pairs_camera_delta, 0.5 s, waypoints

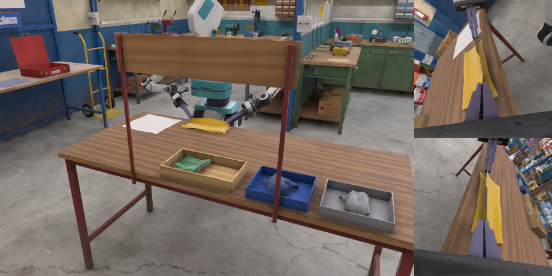R -105 -137 2082, 51 74 -44, -32 -31 -90, 2. L 130 -101 1992, -85 50 15, 34 31 89, 3. Base. Camera 1523, 0 -92 -39

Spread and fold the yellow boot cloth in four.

R: position x=+3 y=+8 z=+9 rotation rx=+1.4 ry=+1.2 rz=+1.9 grip=+3 | L: position x=+2 y=+9 z=+10 rotation rx=+0.0 ry=-0.8 rz=-2.1 grip=+3
